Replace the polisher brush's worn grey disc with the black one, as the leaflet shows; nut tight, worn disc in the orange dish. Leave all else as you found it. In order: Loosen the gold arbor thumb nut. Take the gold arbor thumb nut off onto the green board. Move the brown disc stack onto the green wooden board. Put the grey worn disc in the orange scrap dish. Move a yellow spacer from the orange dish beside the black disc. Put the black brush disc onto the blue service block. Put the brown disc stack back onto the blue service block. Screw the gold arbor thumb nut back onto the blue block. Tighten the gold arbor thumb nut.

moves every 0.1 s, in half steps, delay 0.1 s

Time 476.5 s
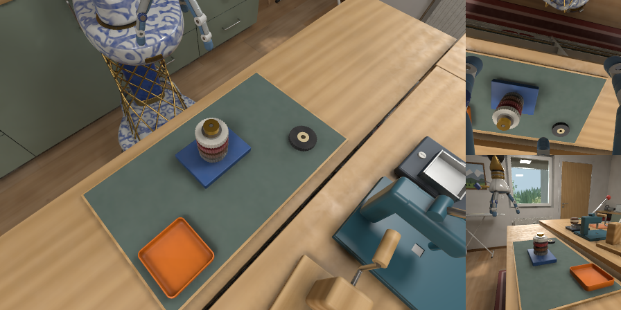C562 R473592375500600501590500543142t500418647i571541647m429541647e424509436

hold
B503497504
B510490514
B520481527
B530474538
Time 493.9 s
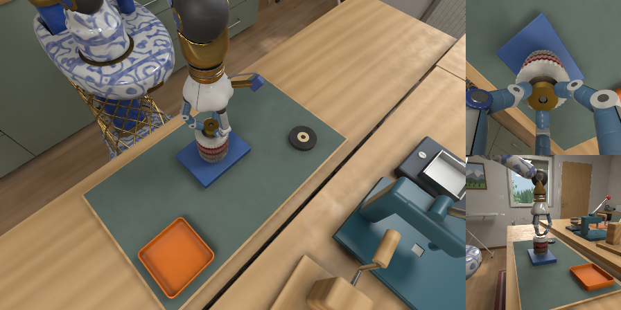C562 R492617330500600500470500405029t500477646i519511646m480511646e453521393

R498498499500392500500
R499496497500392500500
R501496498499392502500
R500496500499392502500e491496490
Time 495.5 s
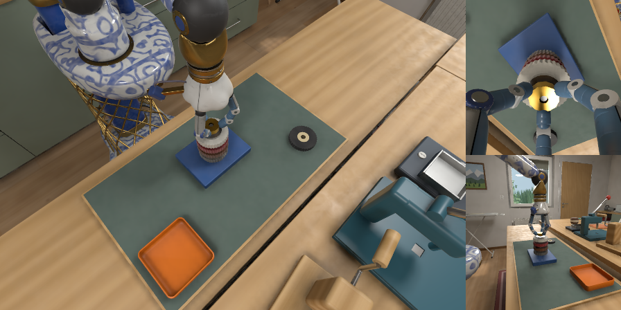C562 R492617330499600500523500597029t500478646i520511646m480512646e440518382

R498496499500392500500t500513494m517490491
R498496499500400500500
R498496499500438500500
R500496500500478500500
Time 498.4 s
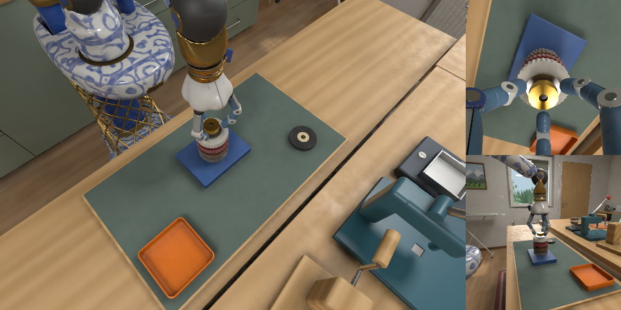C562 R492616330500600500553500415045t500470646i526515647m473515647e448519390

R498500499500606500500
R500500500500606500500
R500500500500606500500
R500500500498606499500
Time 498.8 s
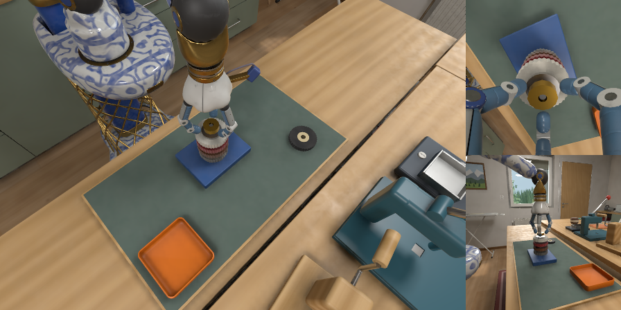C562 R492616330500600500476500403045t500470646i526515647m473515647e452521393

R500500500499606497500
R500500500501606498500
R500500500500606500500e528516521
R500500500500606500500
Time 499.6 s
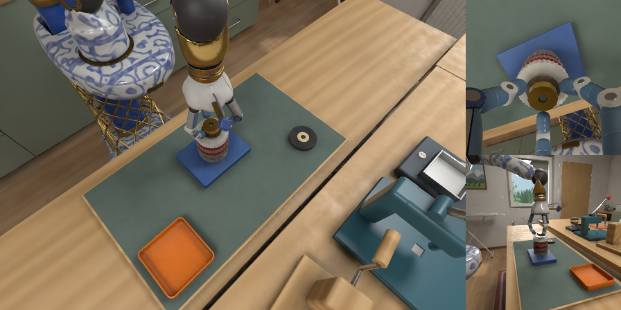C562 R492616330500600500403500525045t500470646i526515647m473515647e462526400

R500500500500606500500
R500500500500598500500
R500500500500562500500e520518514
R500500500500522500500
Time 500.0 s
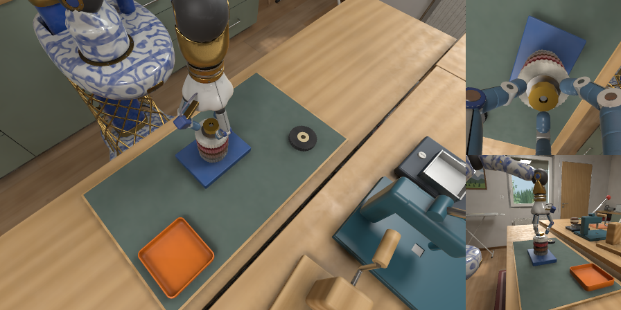C562 R492616330500600500454500589045t500470646i526515647m473515647e468531404

hold
hold
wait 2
R500502500
hold
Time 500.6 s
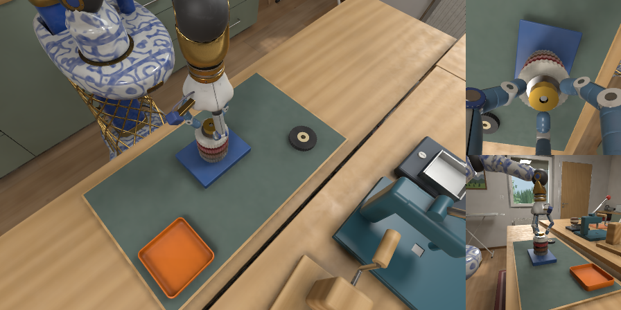C562 R492616330500600500458500591045t500470646i526515647m473515647e469532405

hold
hold
R500500500500504500500t500504501i495497500m505497500
R500500500500506500500t500510501i490494500m510494500
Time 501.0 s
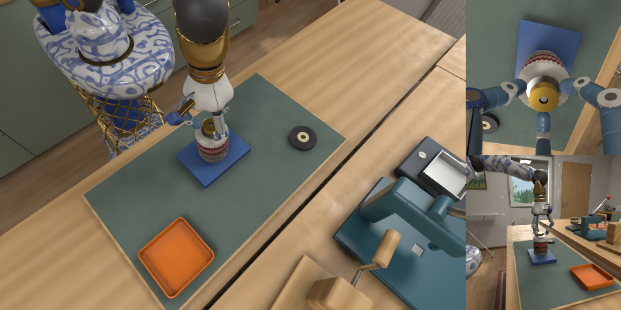C562 R492617330500600500458500591045t500470646i526515647m473515647e469532405

Rt500512500i490494500m510494500
Rt500504498i495497498m505497498
Rt500507496i489494494m511494494
R500500500500494500500t500512493i482490489m518490489
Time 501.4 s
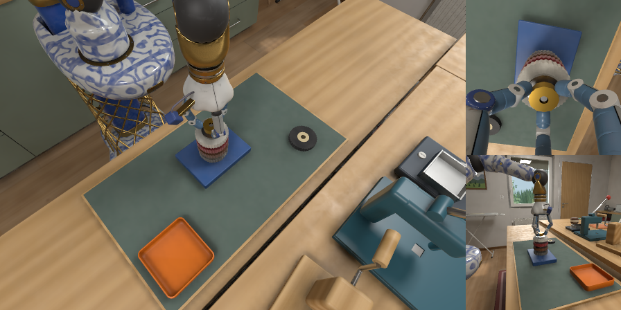C562 R492617330500600500460500592032t500476647i521512647m479512647e469532405

R500498500500456500500t500514494i481490490m519490490
R500498500500414500500t500513494
R500496500500396500500
R500496500500394500500
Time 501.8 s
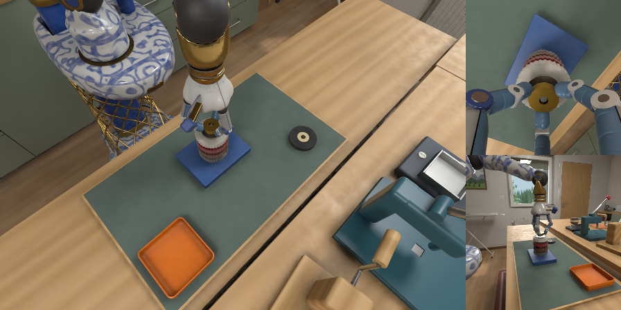C562 R492617330500600500426499567030t500477646i520512646m479510646e466530403

R500496500500394500500m519492491
R500496500500392500500
R500496500500394500500
R498496499500392500500e478486485
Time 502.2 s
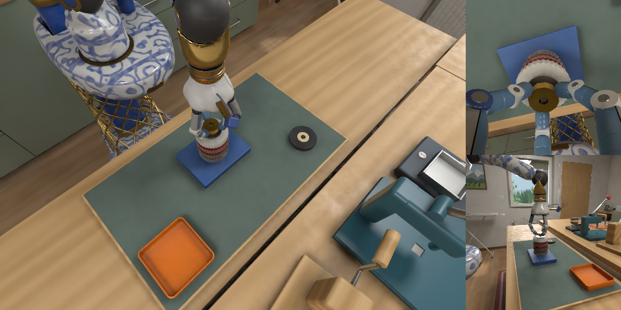C562 R492617330499600500400499494030t500478646i520512646m479511646e460525399

R498496499500392500500i483488491
R500496500500394500500
R500496500500394500500
R500496500500392500500m520493491
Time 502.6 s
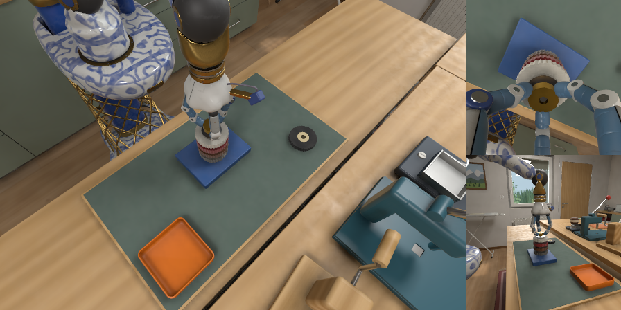C562 R492617330500600500435500424030t500477646i520511646m479511646e455522395

R500496500500392500500
R499496497500392500500
R499496497500394500500
R501496498500394500500
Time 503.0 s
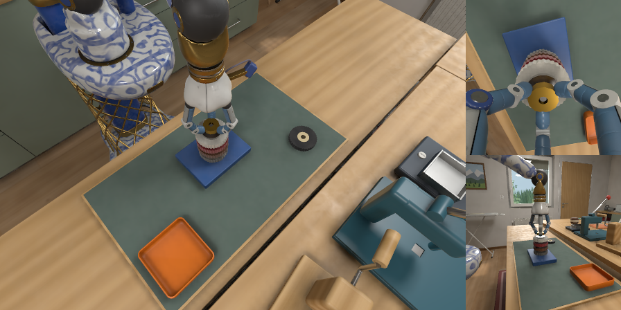C562 R492617330500600500510500401030t500477646i520511646m480511646e450520392

R500496500500392500500
R500496500500392500500
R500496500499392502500e491498490
R501496498499394502500
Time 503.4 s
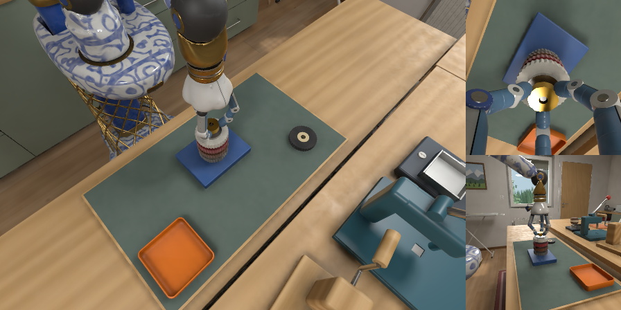C562 R492617330500600500579500438030t500477646i520511646m480511646e446519388

R501498498500394500500
R500496500500392500500
R500496500499392502500
R500498500499392502500
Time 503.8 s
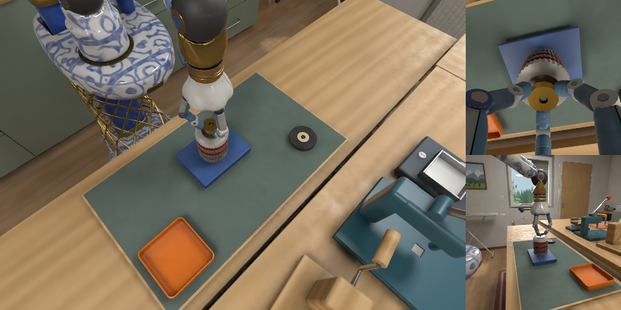C562 R492617330500600500599500514030t500477646i521510646m480511646e444518386

R500496500500394500500
R500496500500392500500
R500498500500392500500
R500496500500394500500
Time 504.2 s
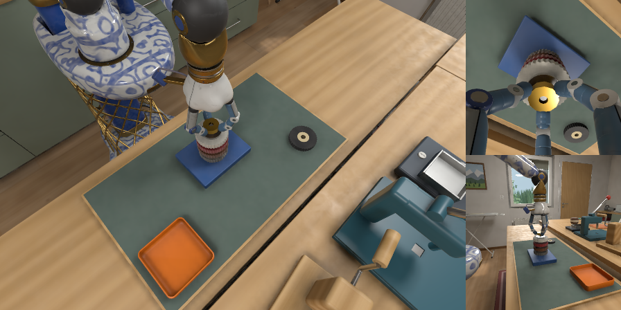C562 R492617330500600500559500581030t500477646i521511646m480511646e441518383

R500496500499392502500
R498498499497392501500e491500495
R498496499500394500500
R500496500500400500500
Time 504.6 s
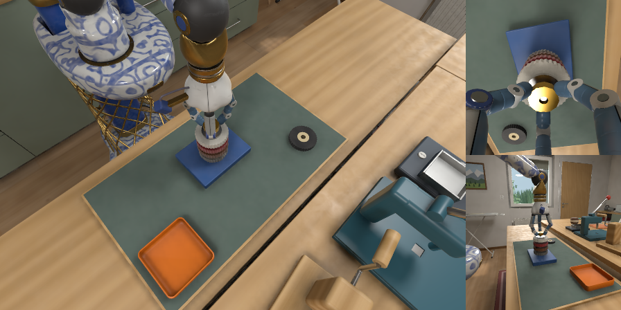C562 R492617330500600500474500597030t500477646i520511646m480511646e438518380

R500498500500436500500
hold
R500496500500496500500
hold
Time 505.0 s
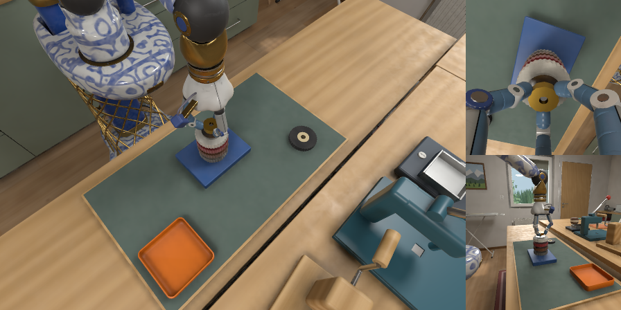C562 R492617330500600500448500585030t500477646i520511646m480512646e437519379

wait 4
R498494499t500512495i481490490m518491490
hold
hold
R500494500500502500500t500506498i491495496m510496496
R500494500500506500500t500501500i500499500m501500500
Rt500499500i501500500m500501500
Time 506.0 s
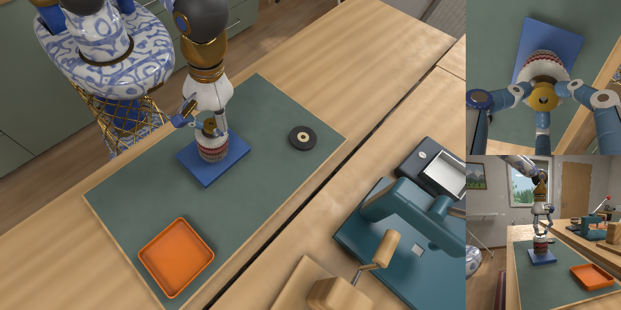C562 R492616330499600500448499586031t500477646i520511646m479511646e437518379

R500496500498508499500t500499500i501501500m499501500
R500498500500544500500t500498499i501501499m499501499
R500500500501584498500t500497499i502501499m498501499
R500500500501604498500t500496500i504503500m496502500
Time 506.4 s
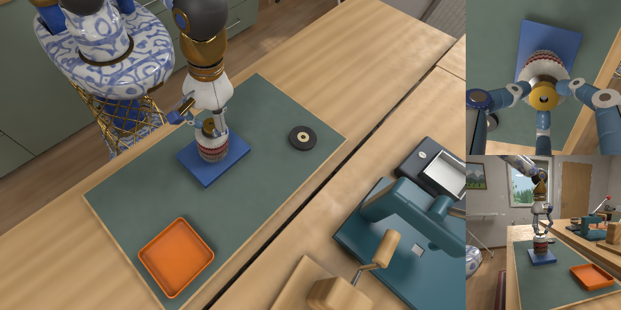C562 R492616330500600500462500592035t500475646i523512647m478513647e437518379

R500500500500606500500t500496501
R500500500500606500500
R500500500500606500500
R499498502501606498500
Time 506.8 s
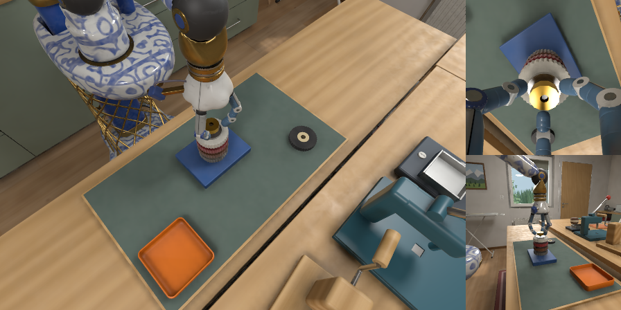C562 R492616330500600500539500592043t500470646i526515647m474515647e439518382

R500498500501606498500e518500515
R500500500502606501500
R500500500502604501500
R500500500500608500500
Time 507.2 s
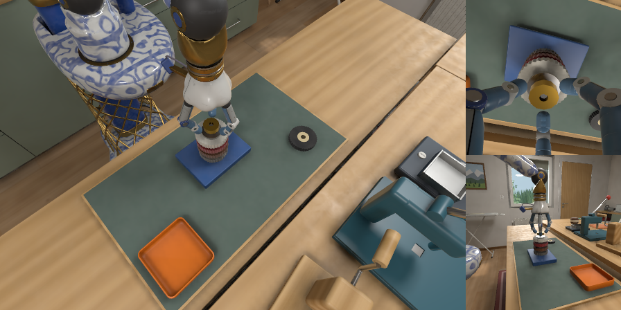C562 R492616330500600500593500538044t500470647i526515647m474515647e443518385

R498500499500608500500
R500500500500606500500
R500500500500606500500
R500500500501606498500
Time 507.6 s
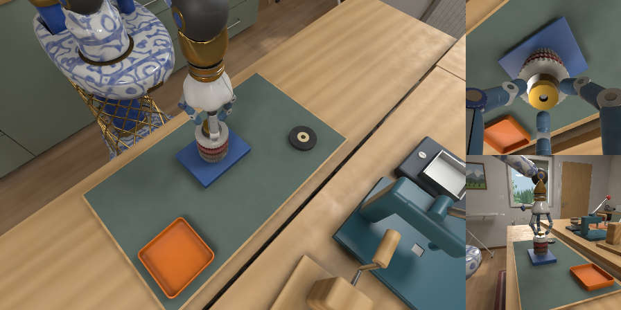C562 R492616330500600500591500460044t500470647i526515647m474515647e445519387

R500500500501606498500
R500498500500608500500
R500498500500606500500e520506520
R500500500500606500500
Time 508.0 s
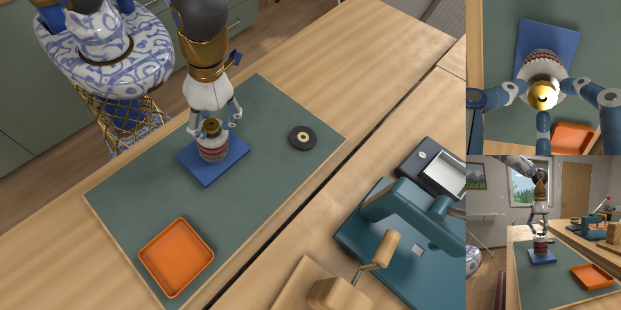C562 R492616330500600500525500403044t500470647i526515647m474515647e450520391

R500500500500604500500
R498500499498606499500
R497500501498608499500
R499500502500608500500
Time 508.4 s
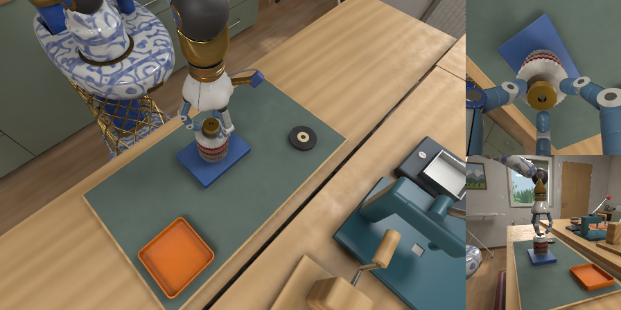C562 R492616330500600500458500409044t500470647i526515647m474515647e452521393

R500500500501606498500
R501500498500606500500
R500500500500606500500e528516521
R500500500500606500500
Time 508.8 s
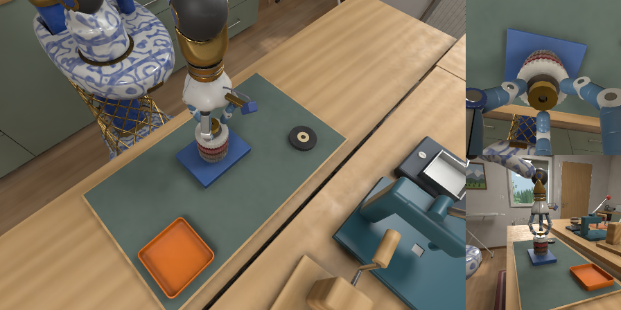C562 R492616330500600500406500467044t500470647i526515647m474515647e457523397

R500500500500606500500
R500500500500606500500
R500500500500606500500
R500500500500606500500
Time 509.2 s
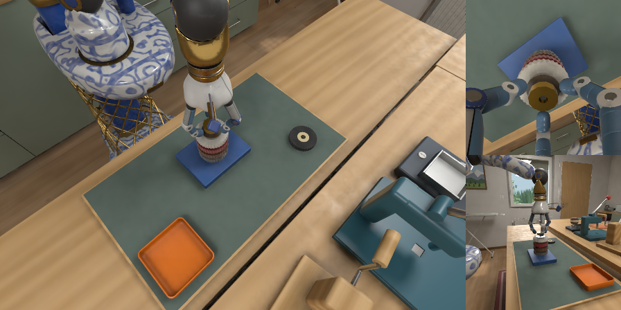C562 R492616330500600500410500544044t500470647i526515647m474515647e463527401

R500500500500600500500
R500500500500564500500
hold
R498500499500502500500
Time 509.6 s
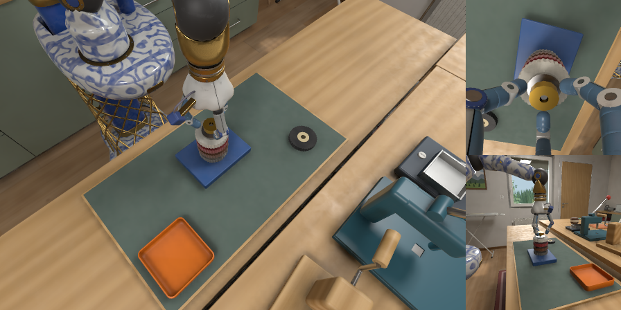C562 R492616330500600500457500590044t500470647i526515647m474515647e468531404

R500500500
Rt500503500i497499500m503499500
R500498500500502500500t500508500i492496500m507496500
R500498500500506500500t500507500i494497500m506497500
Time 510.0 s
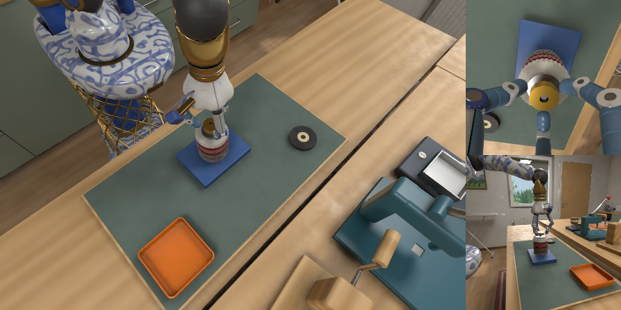C562 R492616330500600500458500591041t500472647i525514647m475515647e468531404

R500500500t500505499i493496498m507496498
Rt500509496i488493494m512493494
Rt500514493i481489490m518489490
R500500500500492500500
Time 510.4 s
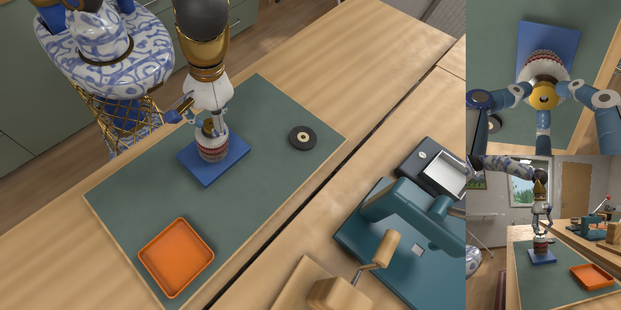C562 R492616330500600500460500592031t500477646i521512646m480512646e468531404

R500498500500456500500t500511495i485491492m515492493
R500498500500416500500t500508497i488493494m512493495e480482490
R500498500500396500500t500509497i487492494
R500498500500392500500t500511496i485491493m515492493
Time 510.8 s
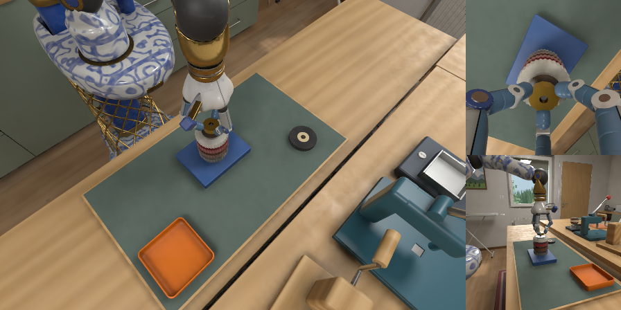C562 R492616330500600500426500567030t500477646i520512646m480511646e466529403

R500496500500392500500t500512495i483490492m517491492
R498496499500394500500t500513494i483489491m518490491
R500496500500392500500
R500496500500392500500m518491491
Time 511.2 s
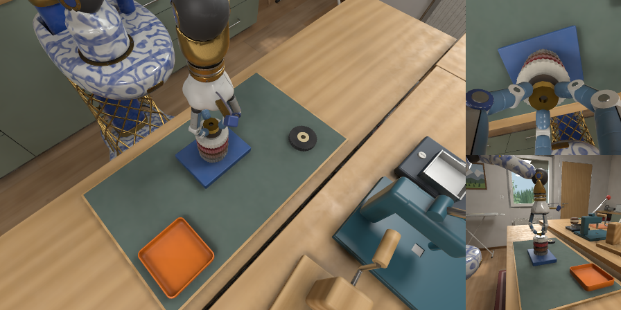C562 R492616330500600500400500494030t500477646i520512646m480511646e459525399

R500496500500392500500
R498496499500394500500
R499496497500394500500e481492489
R499496497500392500500
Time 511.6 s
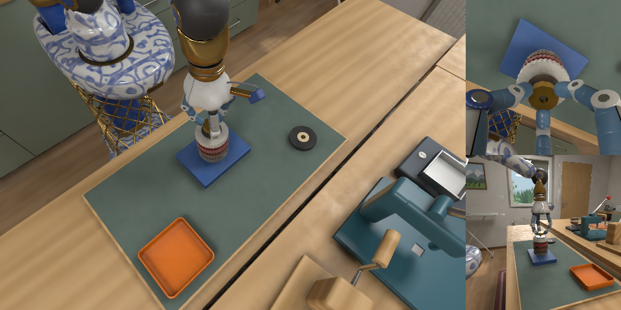C562 R492616330500600500435500424030t500477646i520511646m480511646e454522395

R501496498500392500500
R500496500500392500500
R500496500500392500500
R499494497500392500500
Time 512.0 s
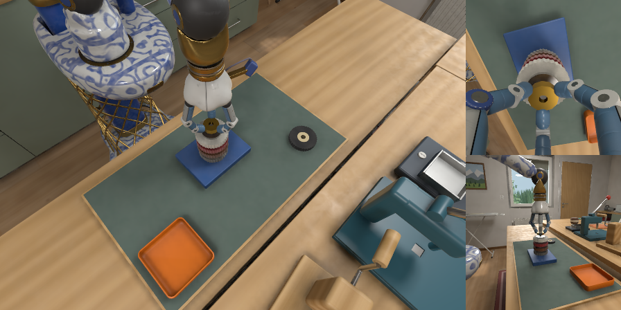C562 R492616330500600500510500401030t500477646i520511646m480511646e450520392

R499494497500394500500
R501494498500392500500
R500494500500392500500
R500494500500394500500
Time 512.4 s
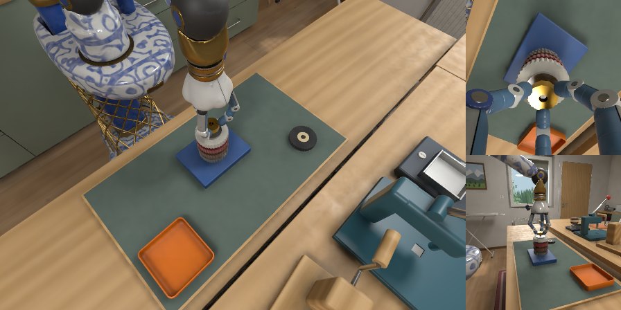C562 R492616330500600500584500446030t500477646i520511646m480511646e445519388

R500494500500394500500
R500494500500392500500e490496492
R500494500500392500500
R500494500498392499500
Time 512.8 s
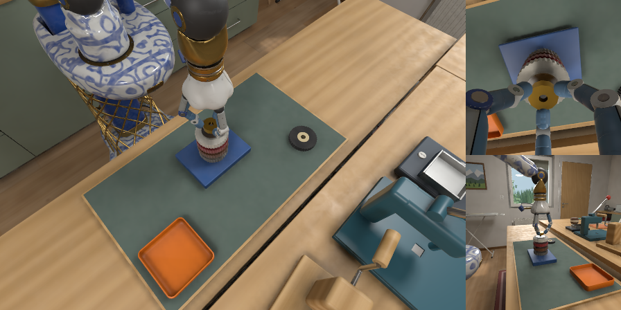C562 R492616330500600501599500513030t500477646i520511646m480511646e443518386

R498494499498392499500
R500494500499392502500
R501494498499392502500
R500492500500394500500
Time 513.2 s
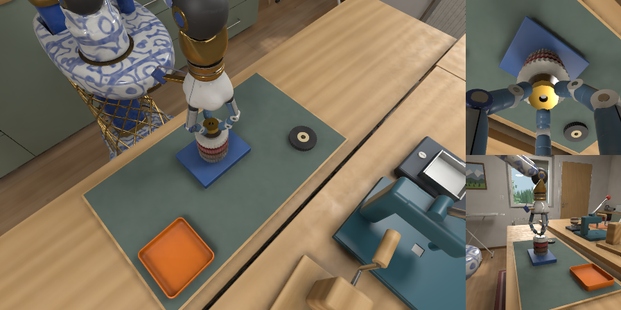C562 R492615330499600500559500581030t500477646i521511646m480511646e441518383

R498492499500392500500
R498494499500392500500
R498492499500394500500
R500492500500398500500
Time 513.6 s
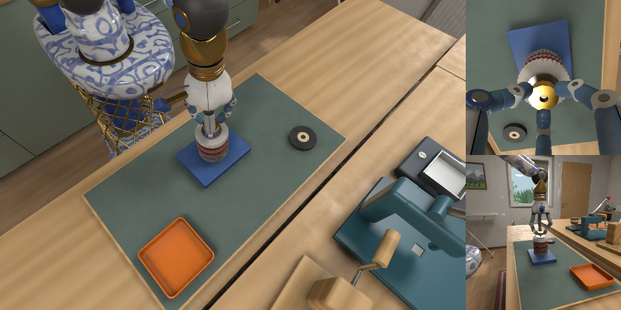C562 R492615330500600500484500599030t500477646i520511646m480512646e438518380

R500494500498436499500
R500500500500478500500
Rt500511495i484492492m513491493
Rt500509496i487494494m510493495
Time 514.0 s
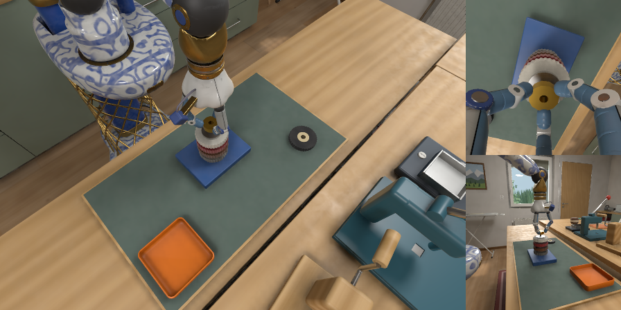C562 R492614330500600500448500585030t500478646i521511646m481512646e436518379

R498496499
R498482499m511493495e500496513
R496466499500504500500
R488464491500508500500
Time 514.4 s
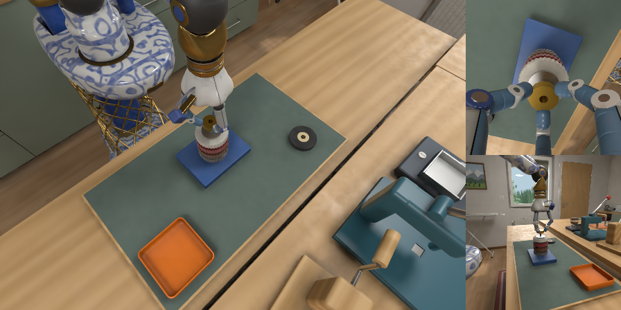C562 R492612330500600500448500585030t500477646i520512646m480512646e436518380

R474474478500514500500
R453488459500520500500m513492494
R433500445500526500500t500511496i485491493m515491493
R423512437500530500500t500512495i483490492m517490492
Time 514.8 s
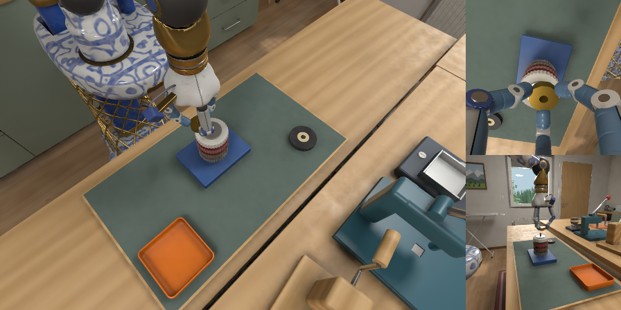C562 R484608324500600500459500591030t500477646i520512646m480512646e433516380

R422524434500532500500t500513494i482490491m517490491
R430540442500532500500
R436558448499532502500
R451576460499532502500
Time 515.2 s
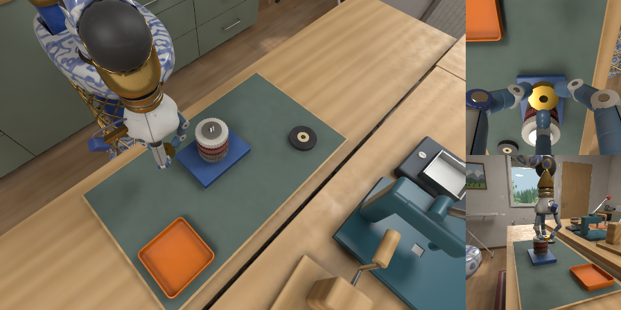C562 R468615311500600501482499598030t500477646i520511646m480511646e430518375

R467590473498532499500
R482596485498532499500
R494594493498528499500
R498580499500524500500
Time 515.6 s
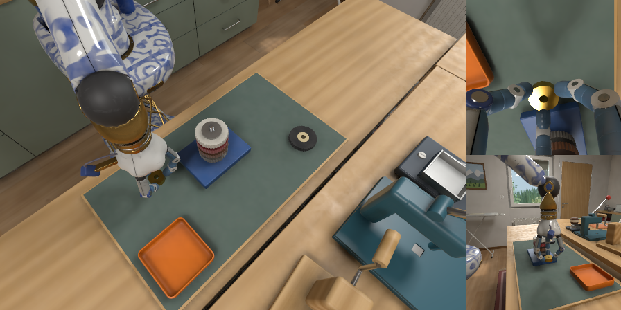C562 R462634305500600501505499600029t500478646i520511646m480511646e432524366

R500558500500518500500
R502538501
R501524503
R499512502
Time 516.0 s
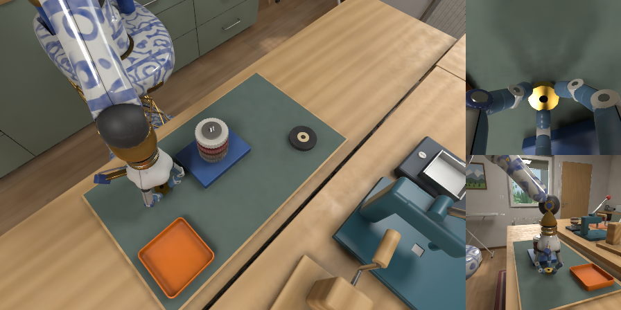C562 R462646305500600501516499599029t500478646i520511646m480511646e436529360

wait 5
R500500500
hold
R500500500
hold
hold
Rt500507497i490495496m508495496
R500498500t500499500i499500500m501500500
Ri501500500m499500500
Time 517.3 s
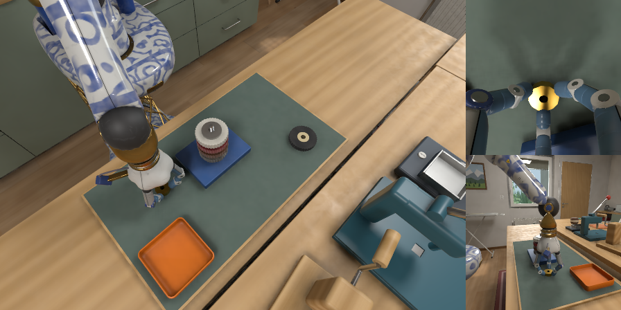C562 R462647305500600500515500599030t500477646i520511646m480512646e436530360

R500494500t500499500i501501500m499501500
R500474500t500499500i501501500m499501500e503488516
R502448501t500498500i502501500m498501500
R507420505t500491500i507504500m493504500
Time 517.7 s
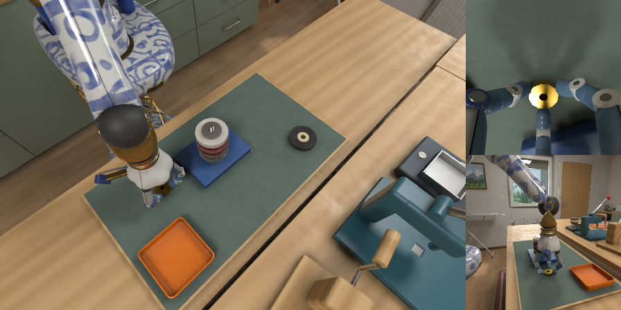C562 R462645305500600500515500599034t500475646i522512647m478513646e436529361

R511402511t500486500i512507500m488507500
R524396522t500482500i515509500m484509500
R539402532t500482500i516510500m483510500
R554416544t500486500i513508500m487507500
